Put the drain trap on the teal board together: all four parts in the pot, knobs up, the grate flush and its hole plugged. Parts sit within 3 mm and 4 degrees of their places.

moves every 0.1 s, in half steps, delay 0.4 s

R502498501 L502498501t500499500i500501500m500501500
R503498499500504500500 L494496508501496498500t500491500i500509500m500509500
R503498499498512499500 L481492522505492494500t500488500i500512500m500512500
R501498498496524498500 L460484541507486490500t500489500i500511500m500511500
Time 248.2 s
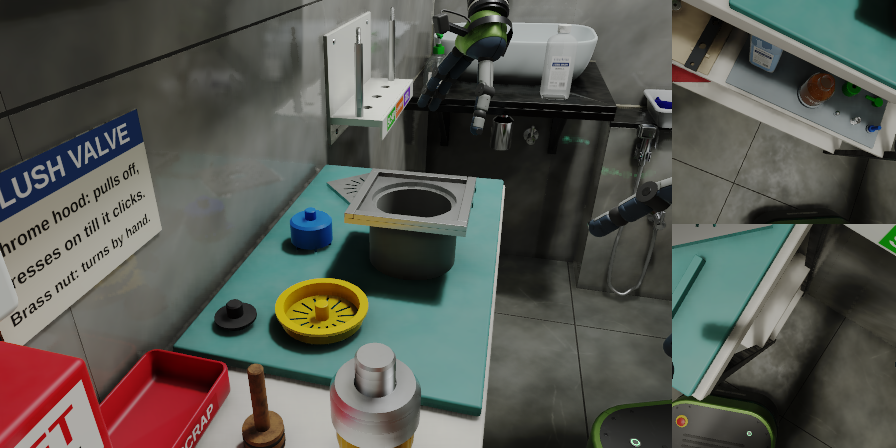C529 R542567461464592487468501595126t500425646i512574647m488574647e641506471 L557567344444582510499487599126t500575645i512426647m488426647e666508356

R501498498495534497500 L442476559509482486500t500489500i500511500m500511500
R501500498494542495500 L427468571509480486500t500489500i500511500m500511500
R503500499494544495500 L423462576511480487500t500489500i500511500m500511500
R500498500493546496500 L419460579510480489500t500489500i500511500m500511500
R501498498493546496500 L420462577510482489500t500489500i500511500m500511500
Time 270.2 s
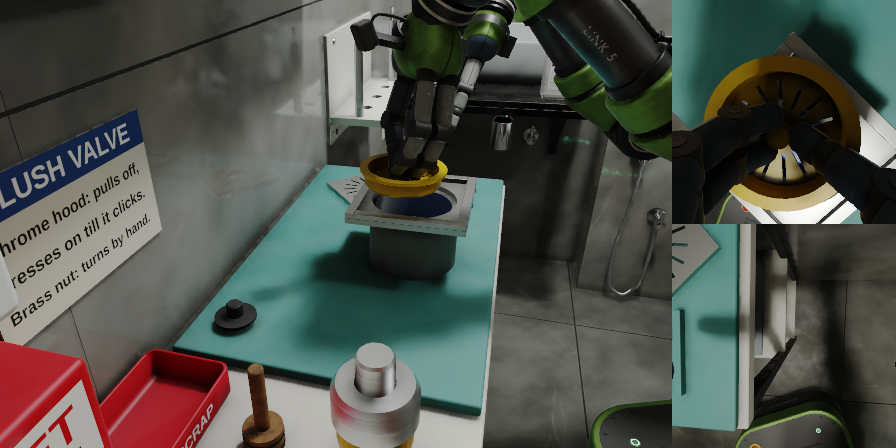C529 R541567461466594498519509598126t500425646i512574647m488574647e624578472 L514557386478594475466516593003t500511645i512491647m488490647e599553370

hold
L501516498
L501532498
L501542498
L503538499
L503534499
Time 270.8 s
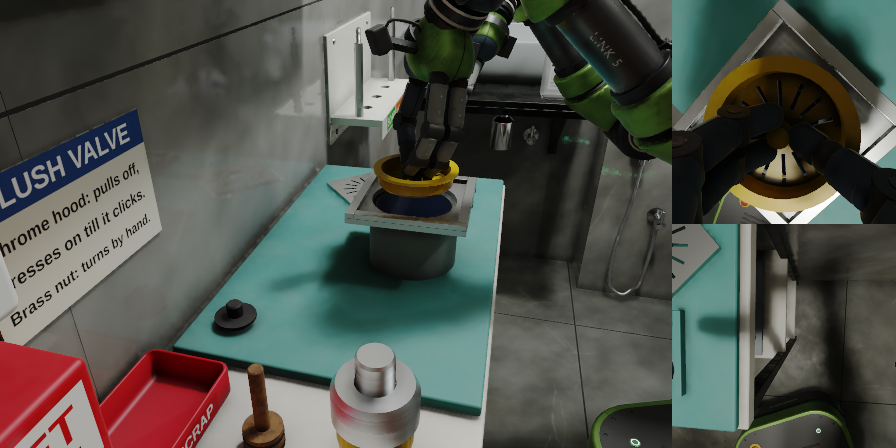C529 R541567461466594498519509598126t500425646i512574647m488574647e624578472 L517559389479595475466516593004t500511645i512491647m488489646e602555372

L503528499
L503522499
L503514499t500497499i500503499m500503499
Lt500499500i500501500m500501500
Lt500501500i500499500m500499500
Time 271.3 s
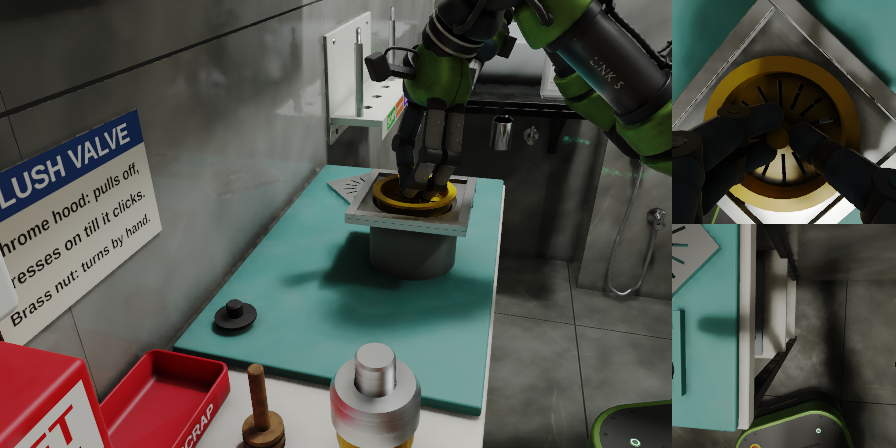C529 R541567461466594498519509598126t500425646i512574647m488574647e624578472 L517566389479595475466517592004t500511645i512491647m488489646e605558371

L504500497t500502500i500498500m500498500
Lt500504500i500497500m500497500
Li500497500m500497500
hold
L501500498t500503501m500499500
hold
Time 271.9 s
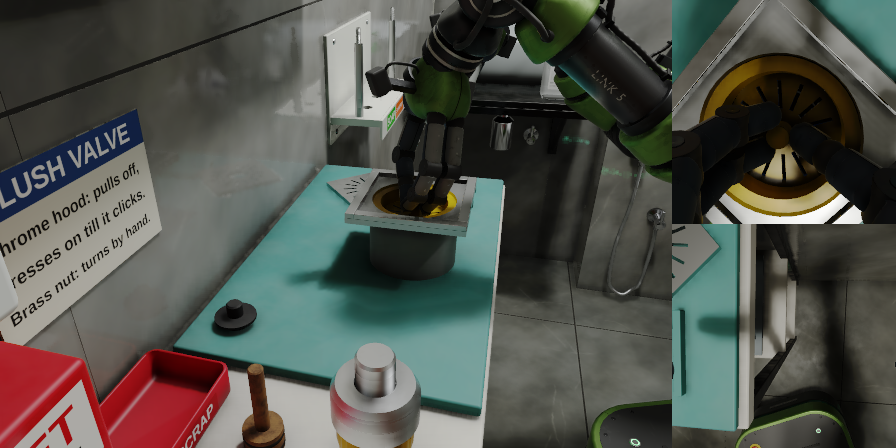C529 R541567461466594498519509598126t500425646i512574647m488574647e624578472 L517569389479595475466516593006t500512645i512489647m488488647e606560371

L501490498t500506501i500496500m500498500
L501472498t500507501
L493458492502498501500t500506500i500497499
L477454482507494504500t500501500
L450462465513488506500t500498500
L422474444521484508500
L403484430526482510500
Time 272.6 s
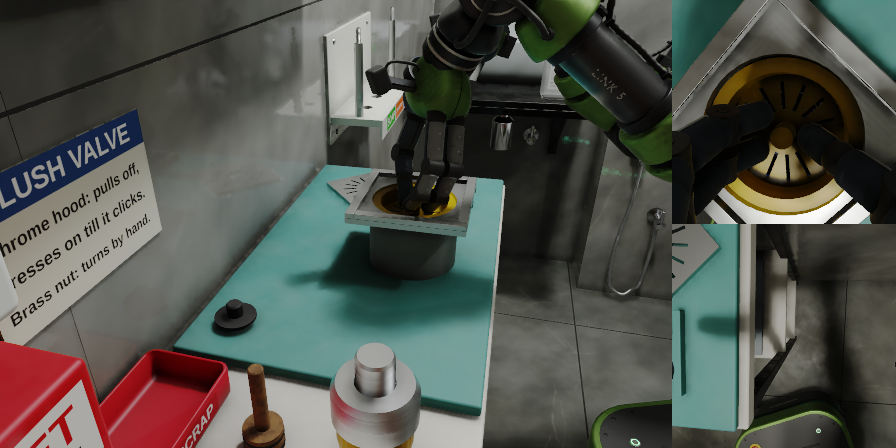C529 R541567461466594498519509598126t500425646i512574647m488574647e624578472 L517567389479595475466516593017t500518646i512484647m488484647e605559371

L392490421528480511500
L388496419530478512500
L386500418529478514500
L389508422529478514500
L393518423529478514500
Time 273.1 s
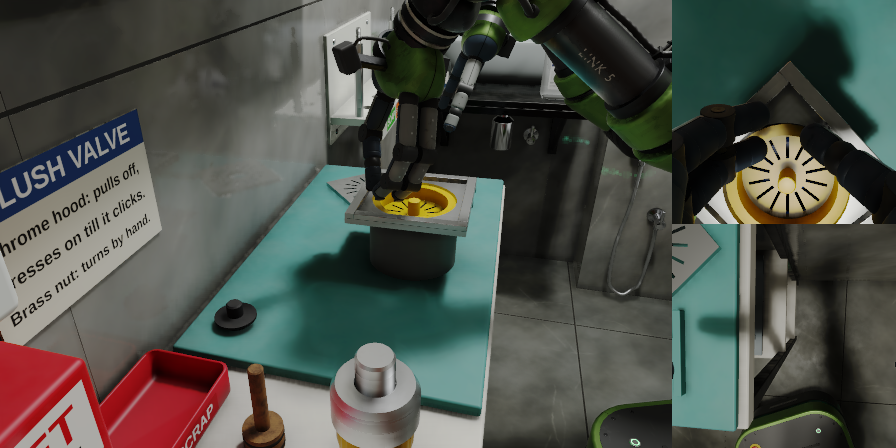C529 R541567461466594498519509598126t500425646i512574647m488574647e624578472 L505561382477596483458506591018t500518646i512483646m488483647e598552366

L412530435525480512500
L437540451520484510500
L465536472514488509500
L486524489
hold
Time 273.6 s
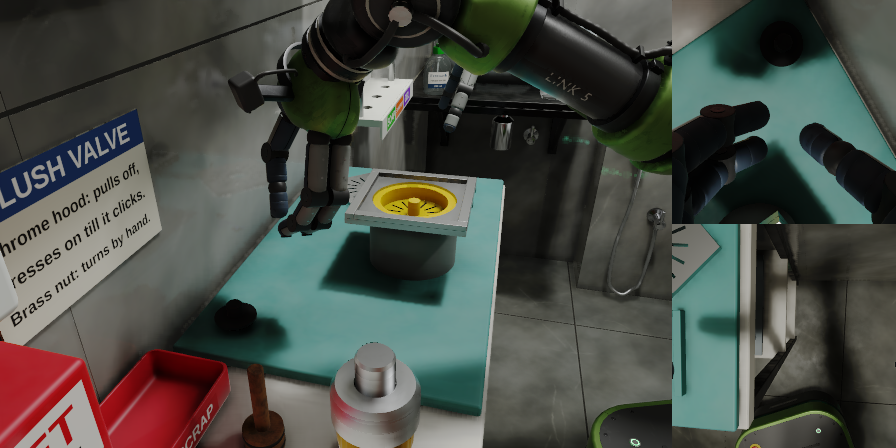C529 R541567461466594498519509598126t500425646i512574647m488574647e624578472 L482562366471596498445485582018t500518646i512483646m488483647e589541355

hold
L503500499
hold
L500500500501500498500
L496508500501500494500
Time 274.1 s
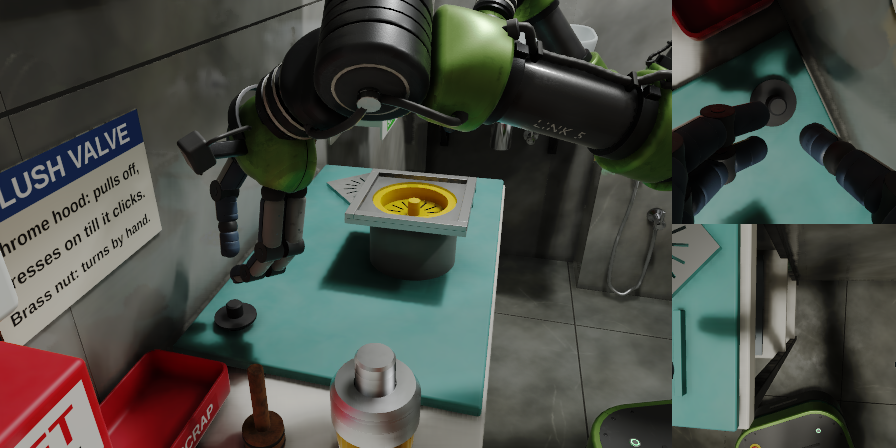C529 R541567461466594498519509598126t500425646i512574647m488574647e624578472 L473568360466594505440474576018t500518646i512483646m488483647e587538350

L490518502503498490500
L485532504503496484500
L482540505505494480500
L485540504504494482500
L494536504
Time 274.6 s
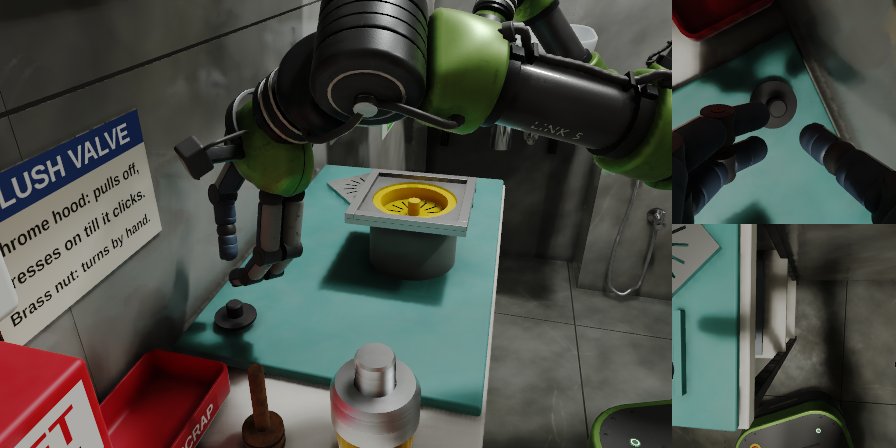C529 R541567461466594498519509598126t500425646i512574647m488574647e624578472 L472569360468595505439475575018t500518646i512483646m488483647e587537350

L502530501
L506526501501498498500t500495500i500504500m500505500
L507518499t500494500m500506500
L505510498500496500500t500494500i500505500
L504504500t500494499i500505500m500506499
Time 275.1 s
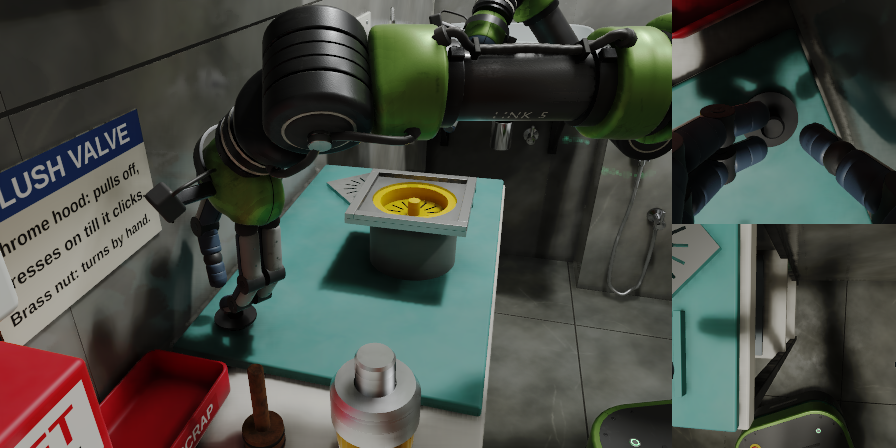C529 R541567461466594498519509598126t500425646i512574647m488574647e624578472 L469577360478597507434480573018t500518646i512483646m488483647e580520350

Lt500499499i500505500m500501499
L507502499500498500500i500505500
Li500505500
Li500506500
Lt500498499i500501499
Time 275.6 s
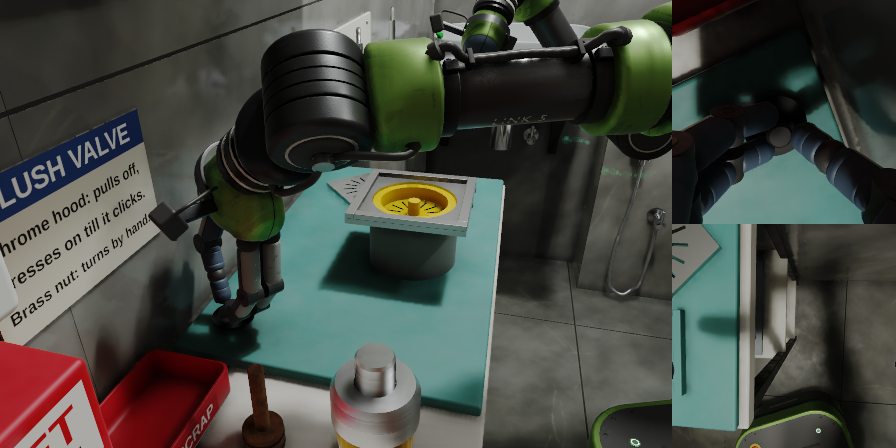C529 R541567461466594498519509598126t500425646i512574647m488574647e624578472 L469580361479597507433480571007t500512646i512489647m488488647e578517350

L506500501t500494498i500503498m500503499
Lt500492497i500504497m500505498
Lt500493498m500504499
hold
L506488501
L508466502500504500500i500505498m500505499
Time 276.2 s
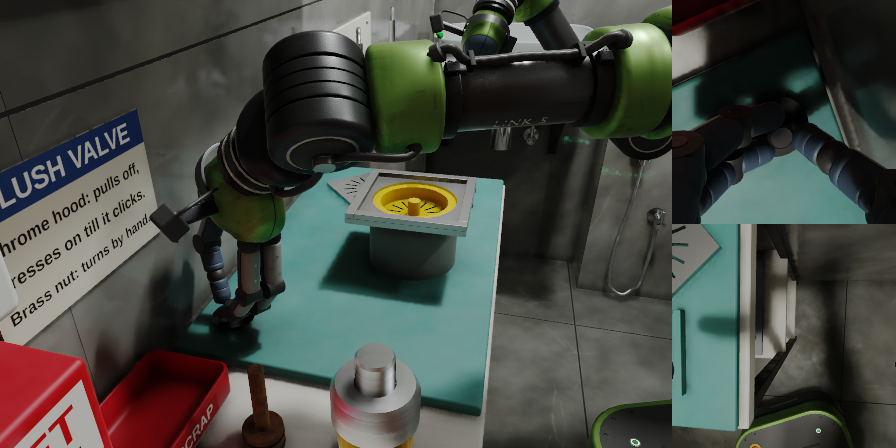C529 R541567461466594498519509598126t500425646i512574647m488574647e624578472 L469580360479597507432480571007t500513645i512491647m488488646e579518350

L514442513500508500500
L523420531500516500500
L538420559500524500500
L551428583500530500500
L559446602500532500500
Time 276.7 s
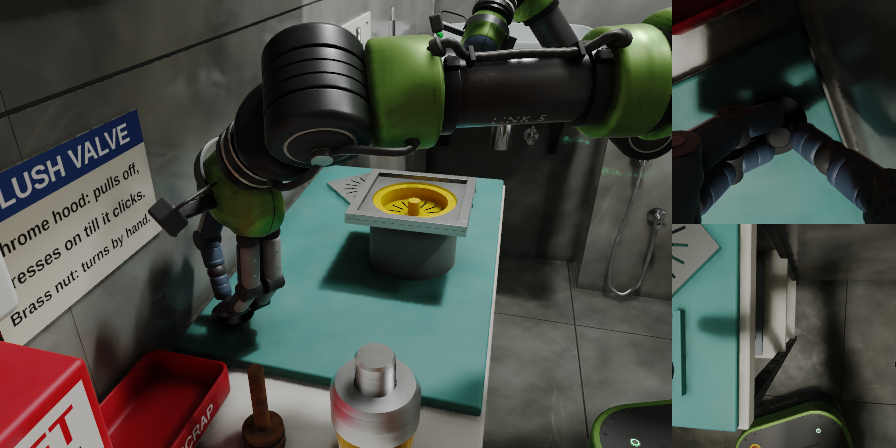C529 R541567461466594498519509598126t500425646i512574647m488574647e624578472 L469578361479597507433480572006t500512645i512491646m488488647e579518350

L565462614500532500500
L567476619500532500500
L568484620500532500500
L568490620501534498500
L567496619501534498500
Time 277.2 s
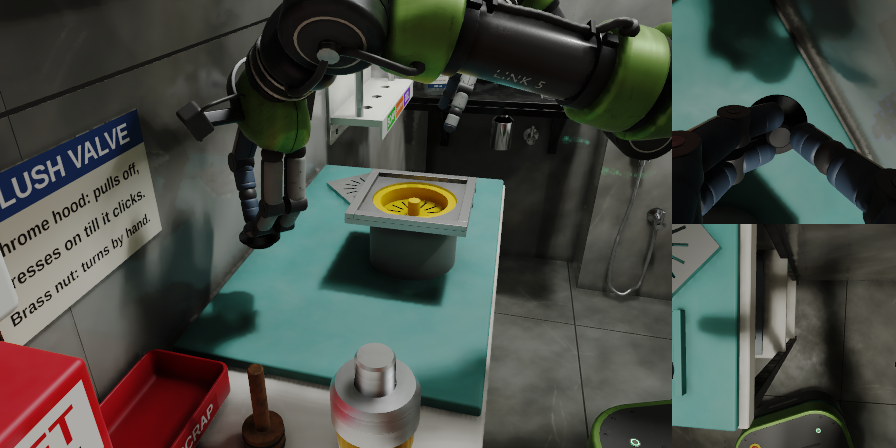C529 R541567461466594498519509598126t500425646i512574647m488574647e624578472 L477564375480597510447480582006t500512645i512491646m488488647e582528355

L566500621501534498500
L566504621500532500500
L567510619500532500500
L567516619500532500500
L565528614501532498500
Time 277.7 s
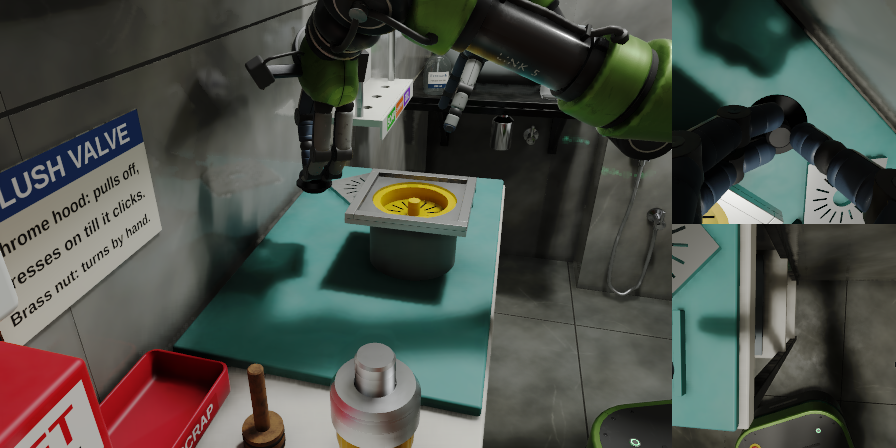C529 R541567461466594498519509598126t500425646i512574647m488574647e624578472 L490562400483597515467481593006t500512645i512491646m488488647e587537365

L561542608501532498500
L549552586503528499500
L534554559502524501500
L519544529502516501500
L510526512
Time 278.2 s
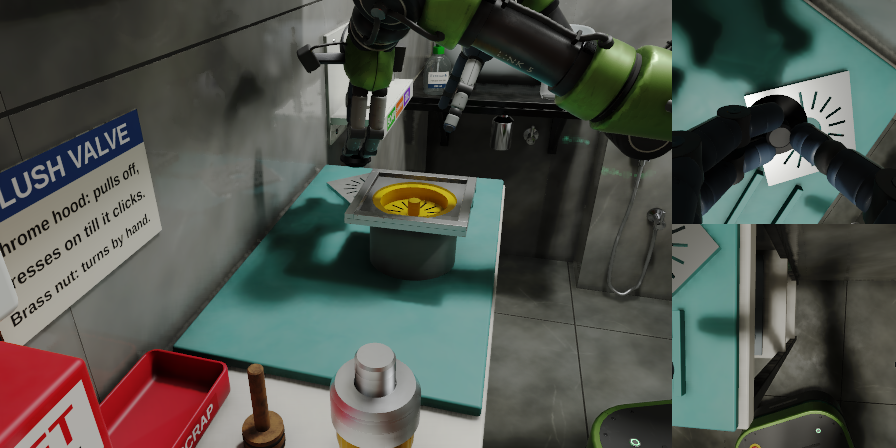C529 R541567461466594498519509598126t500425646i512574647m488574647e624578472 L503565425487598518489481598006t500512645i512491646m488488647e592542376

hold
L503502499
Lt500495498i500504499m500506498
hold
hold
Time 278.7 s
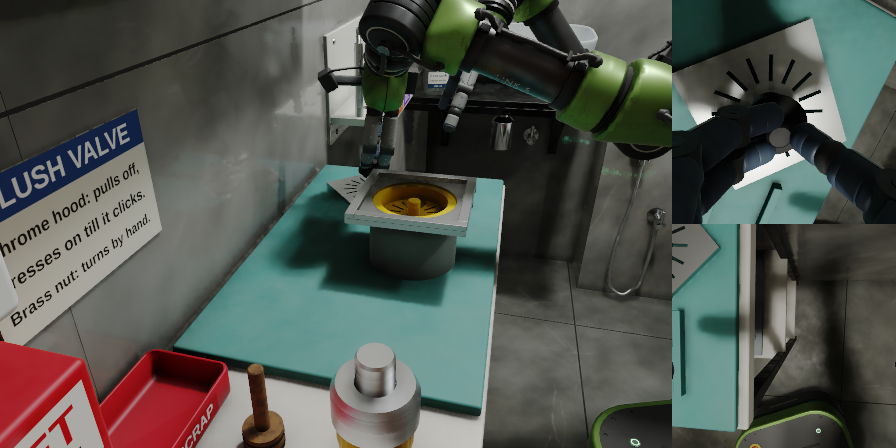C529 R541567461466594498519509598126t500425646i512574647m488574647e624578472 L509574435490597520502480598006t500512645i512491646m488488647e595544381

hold
hold
L502496496
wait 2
L504504497
L504512497
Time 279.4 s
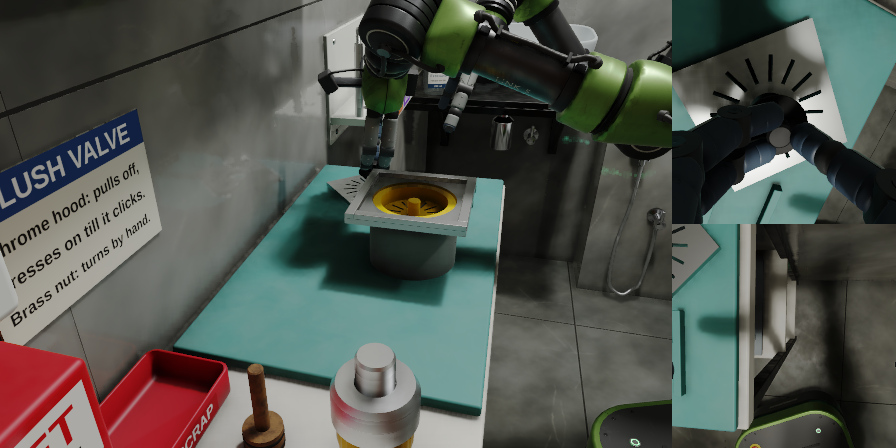C529 R541567461466594498519509598126t500425646i512574647m488574647e624578472 L509574435490597520502480598006t500512645i512491647m488488647e595544381

L504518497
L503520499
L503516499
L503512499
L503508499
L503506499
L501506498
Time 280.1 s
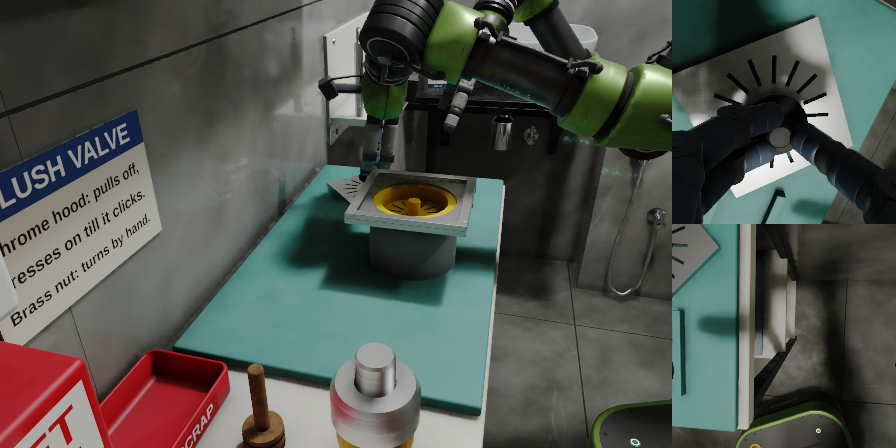C529 R541567461466594498519509598126t500425646i512574647m488574647e624578472 L509577434490597520502480598006t500512645i512491647m488488647e595545380

L501508498498500499500
L501510498487500494500
L501514503476498486500
L501526503469498482500
L501538503469498482500
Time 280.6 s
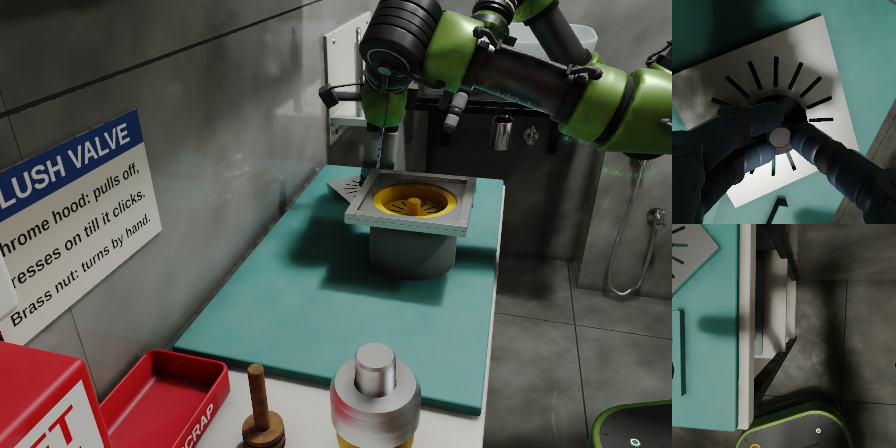C529 R541567461466594498519509598126t500425646i512574647m488574647e624578472 L509579434490597520502480598006t500512645i512491647m488489647e595545380

L504546500477500489500t500494498i500505498m500503499
L505548498486500493500
L505550498
hold
hold
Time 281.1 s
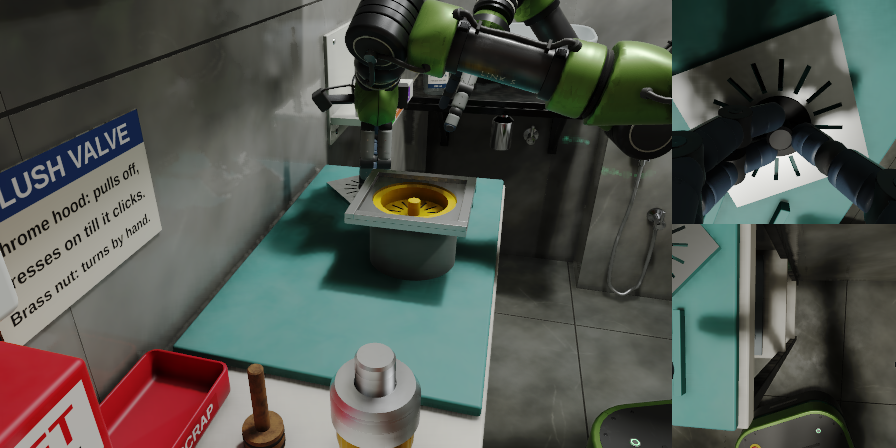C529 R541567461466594498519509598126t500425646i512574647m488574647e624578472 L508581435497600506501494600004t500512645i512492646m488490646e591536385

hold
hold
L504522495t500492497i500507498m500506498
L504496495t500489496i500509497m500508498
L504484495
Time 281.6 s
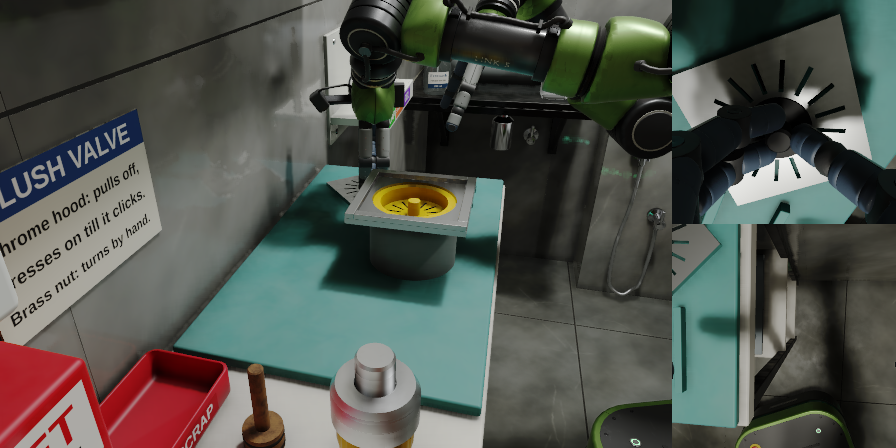C529 R542567461465594498519509598126t500425646i512574647m488574647e624577472 L508581435499600501500499600004t500511644i512492645m488489645e589531387

L506476496
L506476496m500509497
hold
hold
hold
hold
